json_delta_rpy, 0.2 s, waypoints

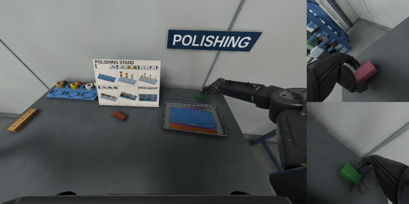R 669 -368 22, 0 0 -100, 97 -22 0, 48, tips 12 9 104, 20 69 105, 5 70 105, -9 34 55, -18 33 50. L 223 811 22, 0 0 -100, 4 -100 0, 47, tips 13 -10 104, 20 -70 105, 5 -69 105, -8 -34 56, -18 -33 50. Base. Head 0 48. Camera 132 2 558, 67 0 -74, 0 -100 0

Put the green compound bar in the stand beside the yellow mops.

{"right": {"position": {"x": 0.1, "y": -0.2, "z": -0.7}, "grip": 0.60, "thumb": {"thumb_x": 0.1, "thumb_y": -0.2, "thumb_z": 0.0}, "index": {"index_x": 0.0, "index_y": -0.7, "index_z": 0.0}, "middle": {"middle_x": 0.0, "middle_y": 0.1, "middle_z": 0.0}, "ring": {"ring_x": 0.0, "ring_y": -0.2, "ring_z": 0.0}, "little": {"little_x": 0.2, "little_y": 0.0, "little_z": 0.1}}, "left": {"position": {"x": 0.3, "y": -0.2, "z": -0.3}, "rotation": {"roll": 0.0, "pitch": 0.1, "yaw": -0.1}, "thumb": {"thumb_x": 0.1, "thumb_y": 0.2, "thumb_z": 0.0}, "index": {"index_x": 0.0, "index_y": -0.2, "index_z": 0.0}, "middle": {"middle_x": 0.0, "middle_y": -0.1, "middle_z": 0.0}, "ring": {"ring_x": -0.1, "ring_y": -0.1, "ring_z": -0.5}, "little": {"little_x": 0.2, "little_y": 0.1, "little_z": 0.0}}, "base": {"forward": -0.1, "left": -0.2, "turn_left": 0.0}}
